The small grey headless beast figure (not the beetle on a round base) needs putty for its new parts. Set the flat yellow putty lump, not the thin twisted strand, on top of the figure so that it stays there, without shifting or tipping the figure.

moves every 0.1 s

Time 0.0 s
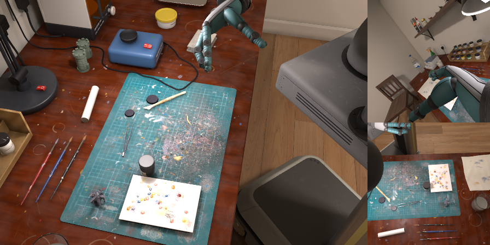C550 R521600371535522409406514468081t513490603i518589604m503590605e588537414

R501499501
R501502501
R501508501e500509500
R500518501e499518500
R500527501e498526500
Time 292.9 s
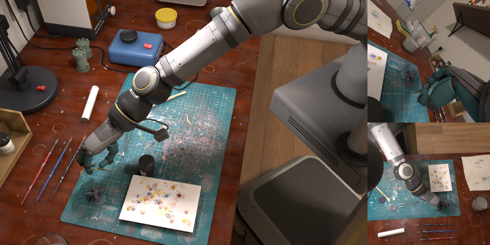C550 R452664357472595490423471443004t520528591i518550605m504539599e552591398

R500502501501507493500
R500501501501507493500
R500502501501507493500
R500501501502507493500
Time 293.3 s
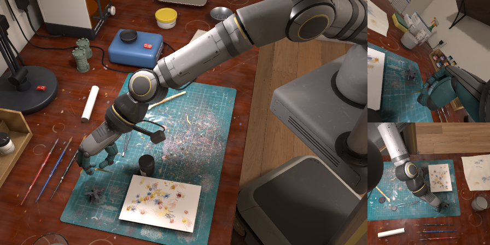C550 R452665357479597492417478449004t520528591i518550605m504539599e553593391

R500502501502507493500
R500502501501507493500
R500502502501507493500
R500502501501507493500
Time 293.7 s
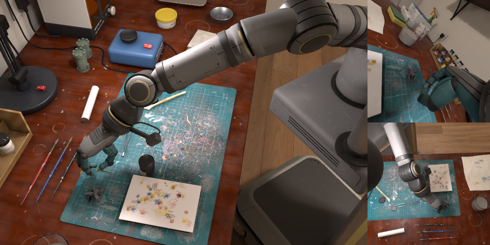C550 R452666357486599495412485455004t520528591i518550605m504539599e553595386

R500502501501507493500
R500502501501506494500
hold
R500500502500502498500
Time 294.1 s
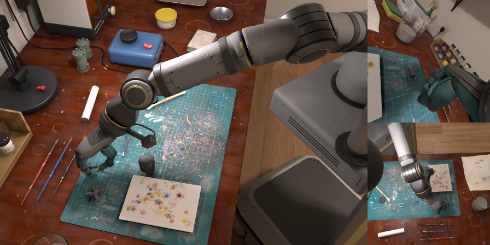C550 R452667357492600497409491460004t520528591i518550605m504539599e553599383

hold
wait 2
Ri500497500
hold
Ri500497500
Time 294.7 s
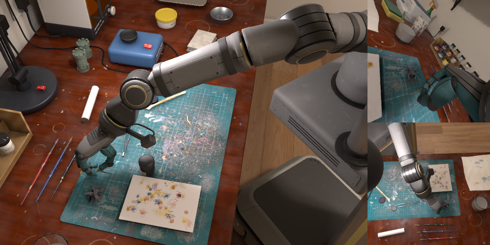C550 R452667358492600497409492460003t520528591i518548605m504539599e553599383

Ri499496499
hold
Ri500497499
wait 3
Rt502499500
hold
hold
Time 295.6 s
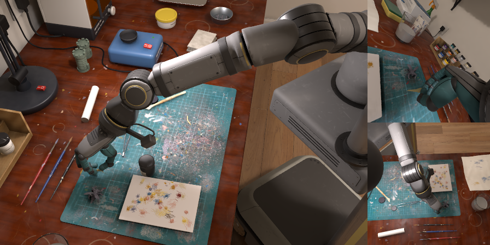C550 R452667358492600497409492460002t522527591i518544604m504539599e553599383

Rt502500500
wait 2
Rt502500500
R501499501500501500500t490493500i499515502m500494487
R501497502499506500500i496528495m501497465
R501495503497512500500i495523487m501500466
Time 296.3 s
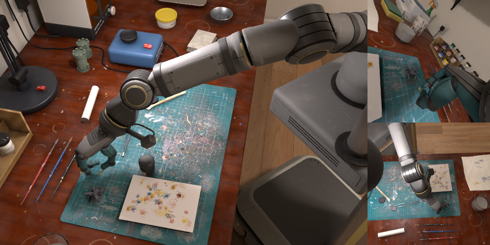C550 R452667358492600497408492461006t519524591i517551605m504535591e553599382

R501495503496517500500i496512487m501504479
R502498504496519499500i499499492
R502500504496520499500t500499500i500493498
R502501505497520500500t501503500i500500499
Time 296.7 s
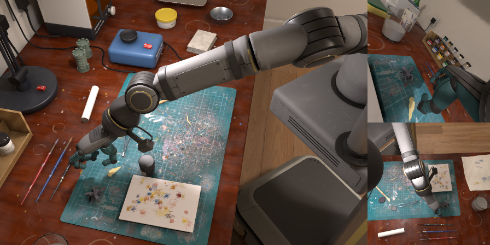C550 R453666358492600494403491478019t514520591i513566592m505537563e556598378

R502500505497520500500t501504499i500500499m500500499
R502500504497520501500t500499500i500497500m499500500
R501500504496520501500i500496499m499500500
R501500504496520501500t500500499i501494499m500500498
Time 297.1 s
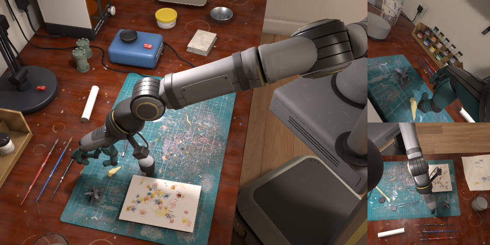C550 R453666359490599492400491502016t514521591i514562591m505537562e559600373

R501501505496520501500t500506498i501492498m501500497
R502501505496520501500t500499500i500499500m501500501
R502501504497519502500t500502500i500498500m500500501
R502500504497520502500t500496501i500502501m500500502
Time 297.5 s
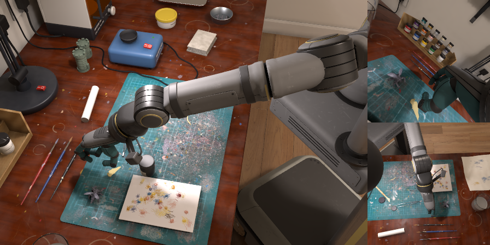C550 R453667361488599490403490522012t514523590i514557590m506537561e561604368

R502500504497520502500i500501501
R502500504497520502500
R502500504497520503500
R502500505497520503500
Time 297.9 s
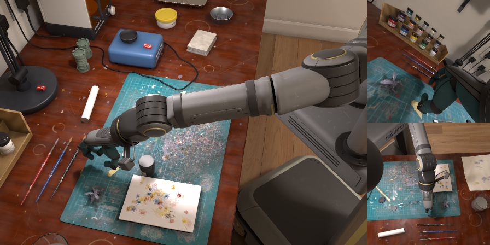C550 R454667362483598490411489545015t514520590i514558591m505537562e563609365

R502501504497520503500
R502501504498518502500
R502501503498513502500
R501500502
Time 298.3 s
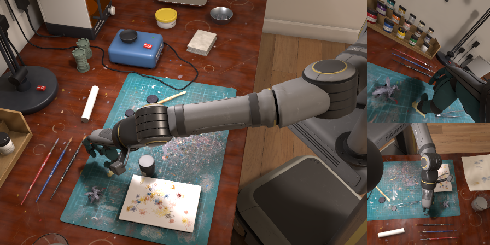C550 R454667363479597491422488562015t514520590i514558591m505537562e563614363

hold
R500499501500501500500
hold
hold
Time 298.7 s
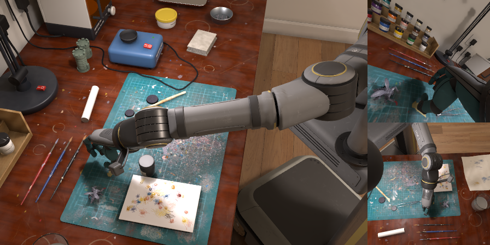C550 R454668363478597491424488564015t514520590i514558591m505537562e563615363

hold
R501497502
R500494502500499500500
R500493501500493499500e502495499
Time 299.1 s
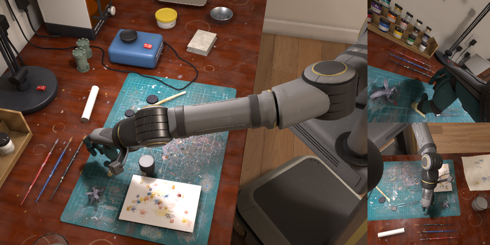C550 R454667363478597492424488564015t514520590i514558591m505537562e563614363

R499493500500486499500e501488500
R498494499501481499500
R498495499501478499500
R497495499501477499500
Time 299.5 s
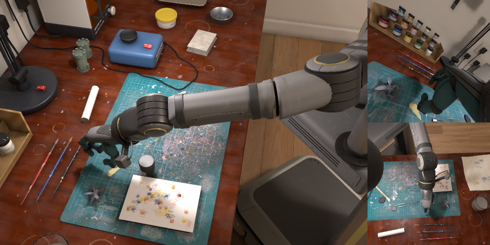C550 R453665362482598488412489547015t514520590i514558591m505537562e564610364

R497495499501477498500
R497495499501477498500
R498495499501477498500
R498495499501477499500
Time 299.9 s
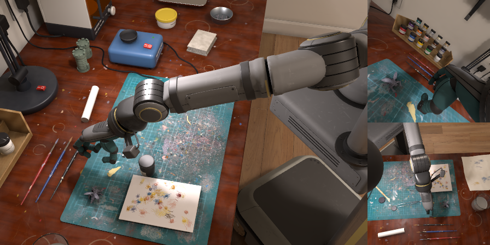C550 R453664362487598486404491526015t514520590i514558591m505537562e561602369

R498495499501477499500
R497495499501477499500
R497494499501477499500
R497494498501477500500
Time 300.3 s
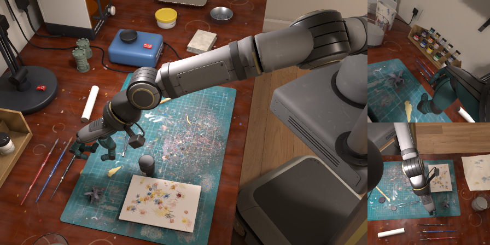C550 R452663361492599485400492499015t514520590i514558591m505537562e557598376

R498494498501478500500
R498496499501484500500
hold
R500498501500496500500
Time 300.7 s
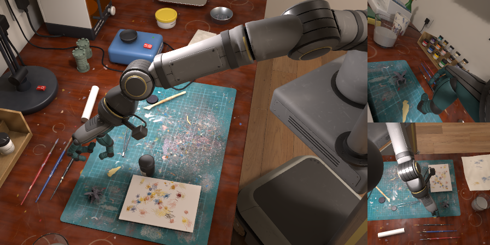C550 R451662360495599485402492482015t514520590i514558591m505537562e554597382

hold
hold
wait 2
Rt500498504i499504505
Rt500490511i498513512
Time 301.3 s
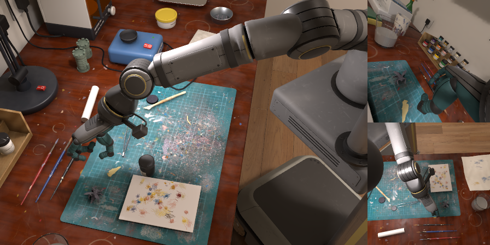C550 R451662360495599485402492481016t514520591i514559593m505537562e554597383

Rt501479513i498523512
Rt500476509i500522507
Rt500479503i501517501
Rt498488499
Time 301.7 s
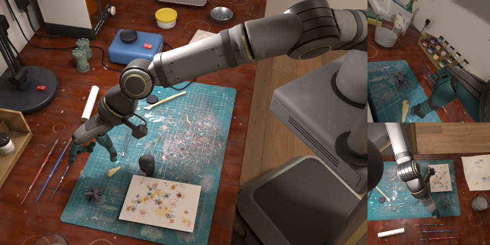C550 R451662360495599485402492481050t514498604i512584605m505537562e554597383

hold
hold
hold
hold
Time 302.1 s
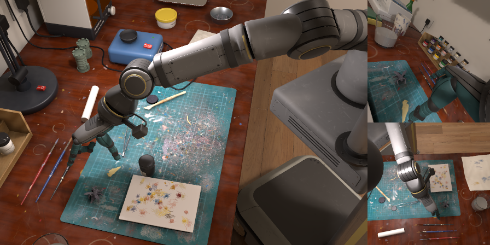C550 R451662360495599485402492481060t513489603i513588604m505537562e554597383

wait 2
R501499498499503500500t500511502i500494501
R502499496498506499500t500517502i500489501
R503500494498508499500t500516501i500488500
R503500494498510498500t500511500i500492499
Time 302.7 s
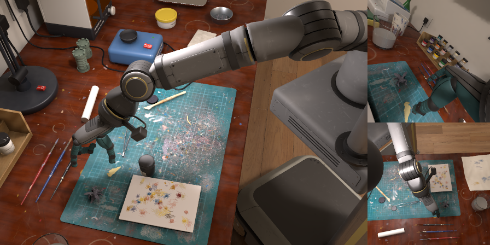C550 R452662359495599484401492486041t513504605i513576606m505537562e555597381

R503500493498510498500t500510499i500492499
R503499494498510498500i500489500
R503499493497510499500t500506500i500494500
R503499493497510499500i500495500
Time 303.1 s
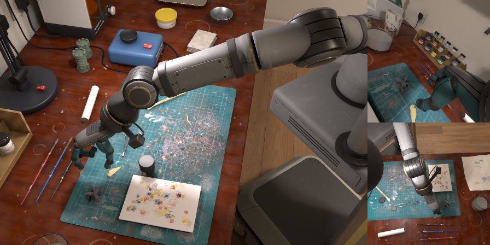C550 R452662357495598482400494497026t513513604i513566605m505537562e556598378

R503499493497510499500t500503500i500497500
R503499493498510499500i500496500
R503500493498510499500t500501500i499499500
R503500493498510499500t500502500i500497500
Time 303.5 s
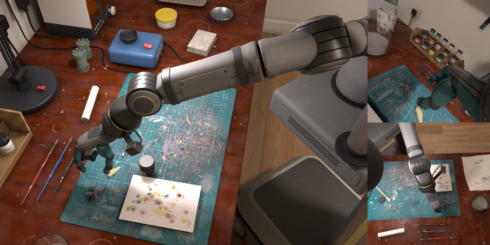C550 R453662354494598480400496508022t513516604i513562605m505537562e558599374

R503500494497510499500t500501500i499500500
R503499493497509500500
R503500494497509500500i500501500
R503499493497509500500
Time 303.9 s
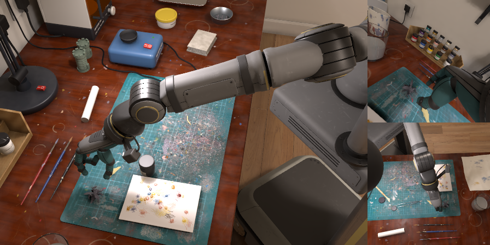C550 R454662352492597478402496518021t513517604i512562605m505537562e560601371

R503499494497510499500
R503499493497510499500t500499500e505512489
R503500494498510499500e505512490
R503500493498509500500
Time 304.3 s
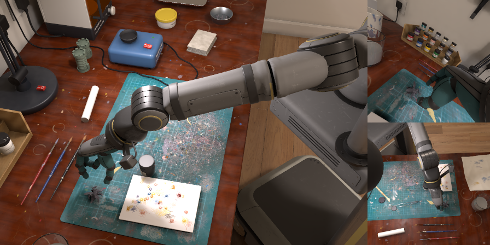C550 R455662349491597475404498529021t513516604i513562605m505537562e561604368

R502499496498507500500
hold
R501500500
hold
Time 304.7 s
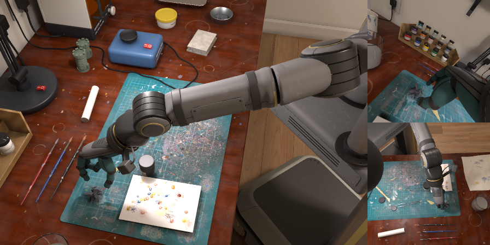C550 R455662348489596475406499535021t513516604i513563605m505537562e562605367

hold
hold
R500501500
R499502500
R499504499
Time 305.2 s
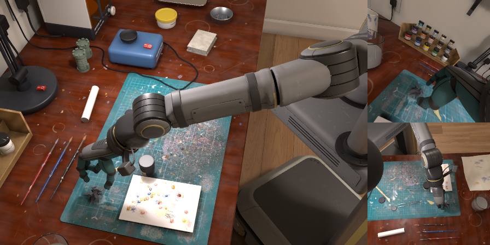C550 R455663347489596475406499535021t513516604i513563605m505537562e562605367

R499505499
R499506498
R499507499
R500508500
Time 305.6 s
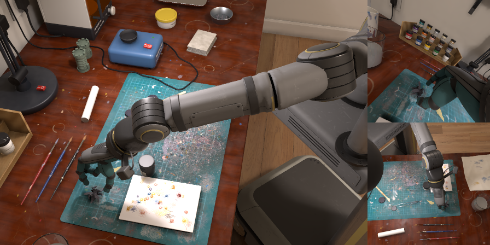C550 R454665347489596475406499535021t513516604i513563605m505537562e561607367

R500508500
R501506500
R501505501
R501504501
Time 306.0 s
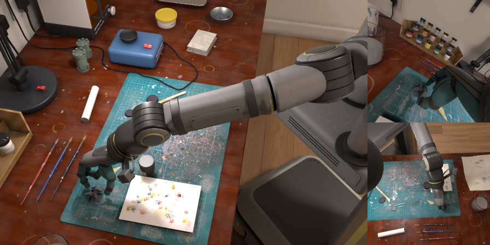C550 R454667347489596475406499535021t513516604i513563605m505537562e561608367

hold
hold
R500500501
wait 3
Rt500505500i500495500
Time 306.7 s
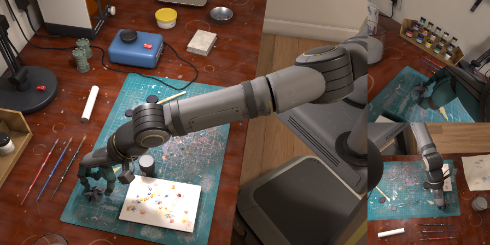C550 R454668347489596475406499535021t513516604i513563605m505537562e561609367

hold
Ri500495500
Rt500504500i500495500
hold
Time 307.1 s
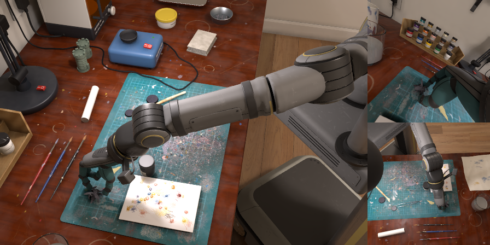C550 R454668346489596475406499535014t513521604i513557605m505537562e561609367

Rt500503500
Ri500497499
Rt500501500m500500498
Rt500502499i500496499
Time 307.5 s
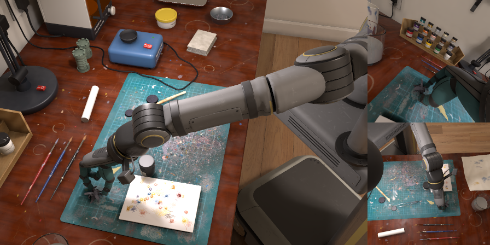C550 R454668346489596475406499535011t513522605i513554605m505537562e561609367

Ri500497500m500500498
Rm500500498
Rt500503500
hold
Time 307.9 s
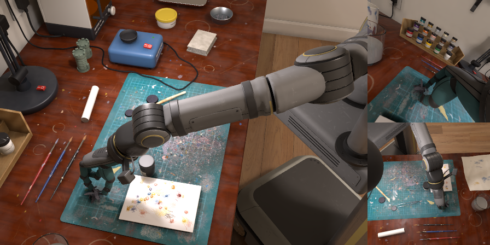C550 R454668346489596475406499535011t513522604i513554606m506537559e561609367

hold
hold
hold
hold
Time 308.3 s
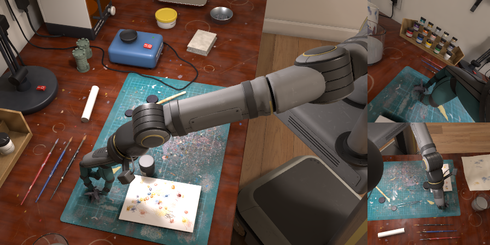C550 R454668346489596475406499535011t513522605i513554606m506537559e561609367

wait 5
R500498501500498500500
R500498501500497500500
R500498501500493500500
R500499500500490500500
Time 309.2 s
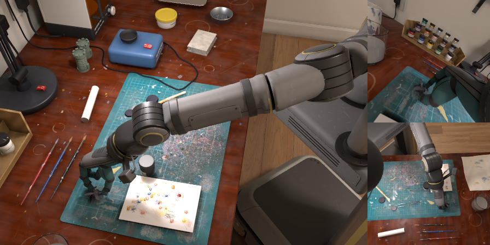C550 R454668346490596474405499531011t513522605i513554606m506537559e560608368

R500499500500486500500
R500500500500483500500
R500499500500480500500
R500499500500478500500
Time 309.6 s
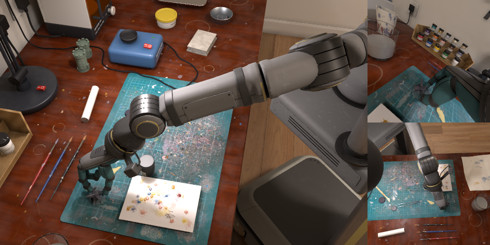C550 R454668346496596474401499513011t513522605i513554606m506537559e558605371

R499498499499476500500
R499498499499476500500
R499498499499477500500t499502499
R499498499499478500500
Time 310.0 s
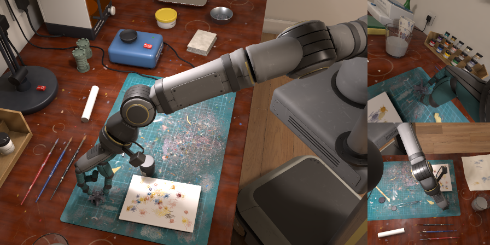C550 R454668345503596473401499487011t513522604i513554606m506537559e554604378

R499498500499481500500
R500499500499484500500
R500499500499488500500t501503500
R501499500500491500500
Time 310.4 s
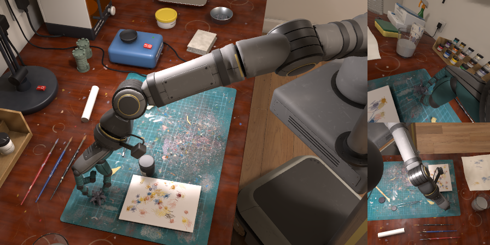C550 R454668345507596473404499472011t512522604i513554606m506537559e550608384

hold
R501500501
hold
hold
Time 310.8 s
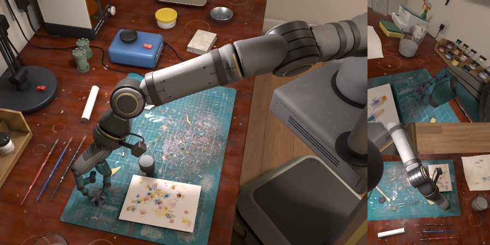C550 R454668345508596474406499467010t513522605i513554606m506537559e550609385

hold
R500500501t500501499i501498499
hold
Rt500502499
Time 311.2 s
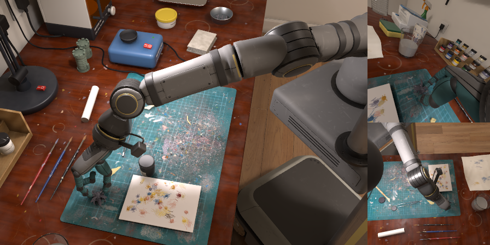C550 R454668345508596474406499467011t513522604i513554605m506537559e549609385

Rt500503500
hold
hold
Ri500498500
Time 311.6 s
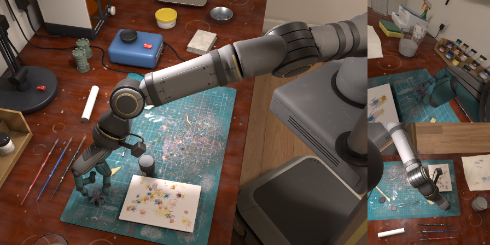C550 R454668345508596474406499467011t513522604i513554605m506537559e549610385

hold
Ri500498500
Rt500501500i500499500
Rt500499500i500500499
